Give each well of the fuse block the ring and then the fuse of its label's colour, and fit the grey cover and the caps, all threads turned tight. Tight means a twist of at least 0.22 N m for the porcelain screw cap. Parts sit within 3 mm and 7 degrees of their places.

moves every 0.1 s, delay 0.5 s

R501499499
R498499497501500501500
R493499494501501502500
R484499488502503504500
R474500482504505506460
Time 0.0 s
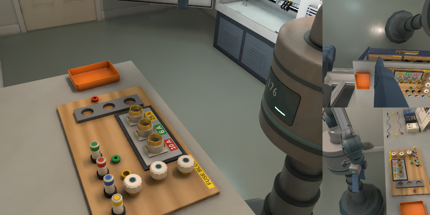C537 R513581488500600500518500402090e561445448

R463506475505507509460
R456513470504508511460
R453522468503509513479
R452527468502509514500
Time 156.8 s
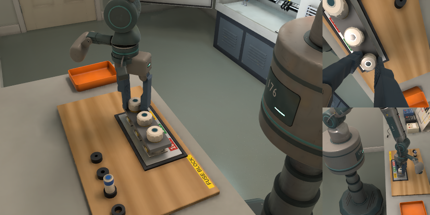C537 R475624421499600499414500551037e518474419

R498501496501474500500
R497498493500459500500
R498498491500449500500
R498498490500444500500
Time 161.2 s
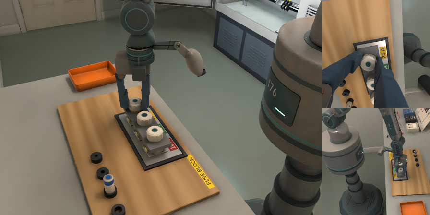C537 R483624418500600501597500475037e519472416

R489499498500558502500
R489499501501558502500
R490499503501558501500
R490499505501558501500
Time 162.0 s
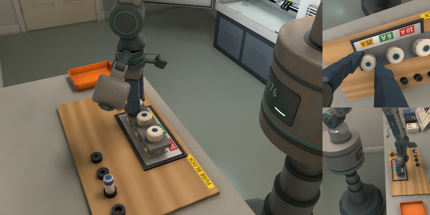C537 R478625414501600499475500403037e518474415

R500499510501553500500
R501499509501547500500
R502499508501539499500
R503499507501532499500
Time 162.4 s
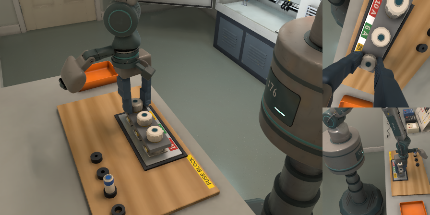C537 R475625416500600499411500454037e517475416

R503499505501525499500
R503499504501518499500
R502499503501511499500
hold
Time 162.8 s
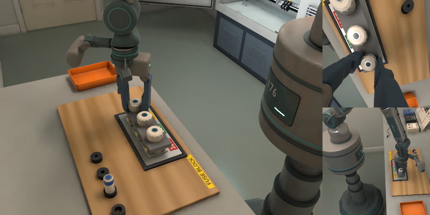C537 R474625420499600499404500527037e517475418

hold
hold
R500499502500501500510
R499499503
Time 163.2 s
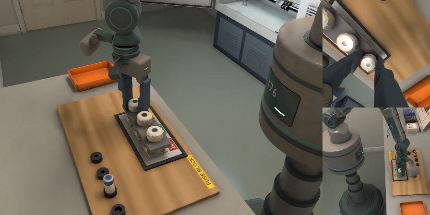C537 R475625421500600500420500560037e517475419

hold
hold
R501499500500501500500
hold
hold
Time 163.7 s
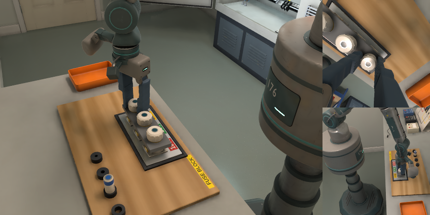C537 R475625422500600500422500563037e517475419

hold
R501493500
R502486500500499501500
R504477500500497502500
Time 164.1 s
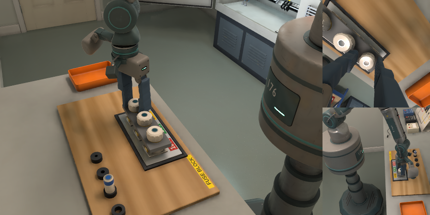C537 R474625423500600500423500564047e517475420

R506470499500494502500
R509462499500490503500
R512458499501486505513
R514457499502483506500
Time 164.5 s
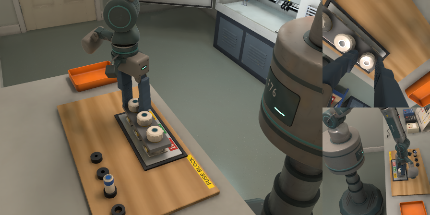C537 R474623423500600500423500563047e518473420

R515458498502482506500
R515463499502482506500
R515470499502482507500
R516481499503482506500
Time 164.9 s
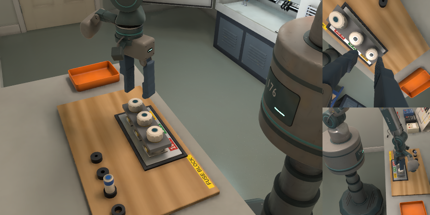C537 R477611423496600500416497555047e525465419

R515491499503483506500
R513498499503484506500
R512501499503486505500
R509501499503490503500
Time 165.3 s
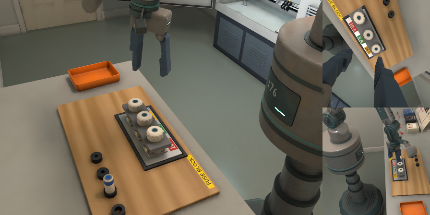C537 R483595422486599501406486532060e540451418

R506500499502494502500
R504499500
hold
hold
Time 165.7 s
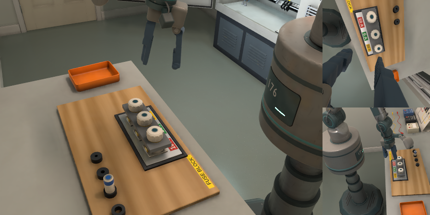C537 R488592422477597501403477507060e548445418

hold
hold
hold
hold
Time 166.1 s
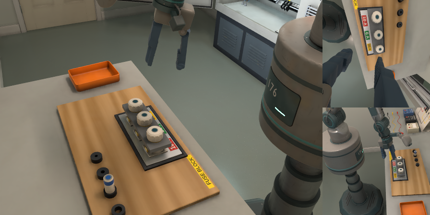C537 R490592422474597502403474499060e549445418

hold
hold
hold
hold
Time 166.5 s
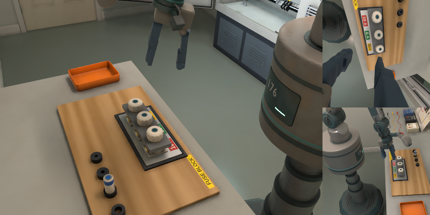C537 R490592422474597502403474499060e549445418

hold
hold
hold
hold
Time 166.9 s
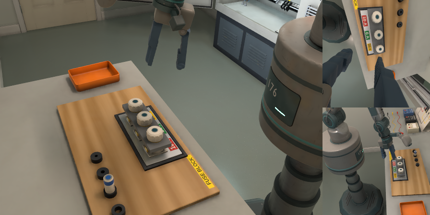C537 R490592422474597502403474499060e549445418

done
